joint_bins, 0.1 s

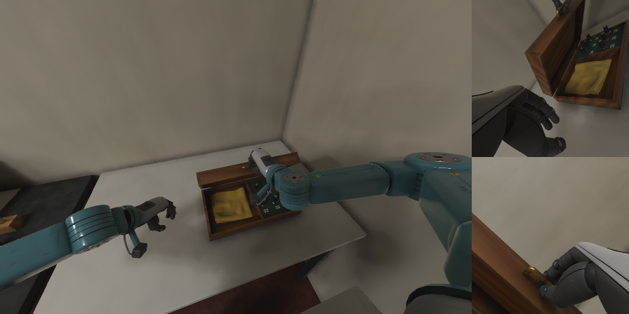R joints 71 59 -93 133 -9 -76 94, 502 -211 1050, 58 -1 -81, 81 -1 58, 0, tips 16 43 123, 24 50 125, 5 46 123. L joints 64 49 -82 122 36 -55 46, 440 110 953, 7 -5 -100, -81 58 -9, 23, tips 15 -28 124, 24 -66 126, 6 -66 125. Torso joints 373. Base. Camera 128 -26 1439, 73 -23 -64, -31 -95 0

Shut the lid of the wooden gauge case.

112 128 117 129 94 120 139 1 128 128 128 128 128 128 128 128 128 128 128 128 128 128 128 128 60 128 128 128 128 128 128 128 128 128 129 128 128 128
